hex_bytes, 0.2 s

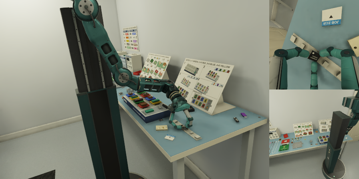R 205 499 782, 14 91 -38, -34 41 85, 33, tips 0 -24 135, 22 13 137, -22 13 137. Base. Camera 509, -4 32 95, 99 11 0

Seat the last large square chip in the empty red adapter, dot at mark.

7F37C17627EA7F0807E0E800800800800800800800800800800800800
